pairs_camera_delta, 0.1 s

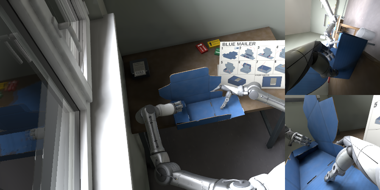R 435 31 1767, -66 70 27, -62 -71 32, 104, tips 9 -9 133, 25 115 134, 6 113 136, -12 113 131. L 190 74 1731, 41 -18 89, -89 15 44, 43, tips 14 -21 135, 25 -81 135, 7 -80 136, -11 -81 132. Base. Camera 2373, -15 -55 -82

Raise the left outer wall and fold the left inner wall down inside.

R: position x=+1 y=+9 z=+12 rotation rx=+3.2 ry=-1.9 rz=+0.3 grip=-1 thumb thumb_x=+0 thumb_y=+2 thumb_z=+0 index index_x=+0 index_y=+3 index_z=-2 middle middle_x=+0 middle_y=+0 middle_z=+0 ring ring_x=+0 ring_y=+0 ring_z=+0 | L: position x=+3 y=+1 z=+11 rotation rx=-0.4 ry=-4.3 rz=-0.2 grip=-6 thumb thumb_x=+1 thumb_y=-4 thumb_z=+0 index index_x=-1 index_y=+0 index_z=+0 middle middle_x=+0 middle_y=+6 middle_z=+0 ring ring_x=+0 ring_y=+6 ring_z=+0 | base forward=+0 left=+0 turn_left=+0.0
